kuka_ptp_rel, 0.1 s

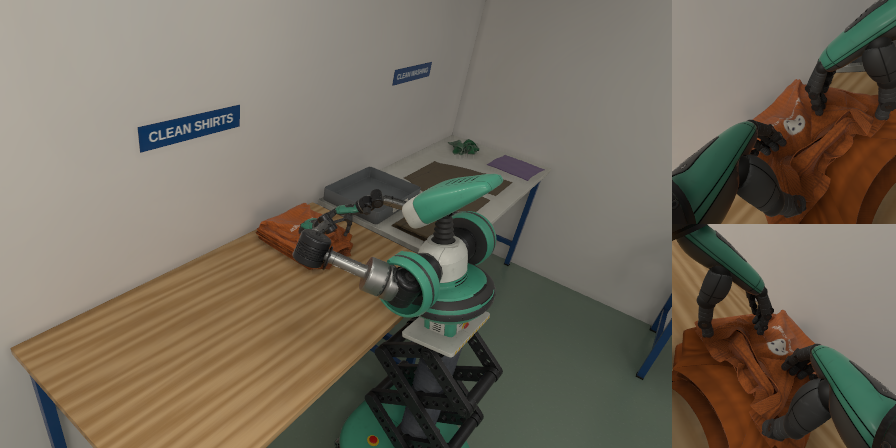R joints 68 52 -54 106 61 -54 23, 599 -124 901, 15 20 -97, 87 45 22, 73, tips 15 2 125, 21 90 126, 4 91 125, -13 91 122, -28 92 108. L joints 120 33 -116 103 55 -39 75, 605 8 902, 16 -18 -97, -92 32 -21, 73, tips 15 -2 124, 21 -91 125, 4 -91 125, -12 -91 122, -27 -93 108. Torso joints 181. Base. Camera -441 1274 1964, 51 -69 -51, -75 -65 11

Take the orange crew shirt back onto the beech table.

R: PTP_REL {A1 0.27, A2 -0.06, A3 -0.13, A4 0.11, A5 -0.08, A6 -0.68, A7 0.11}
R: GRIP(73.6)
L: PTP_REL {A1 0.07, A2 0.31, A3 0.00, A4 0.39, A5 -0.11, A6 -0.09, A7 0.07}
L: GRIP(72.7)
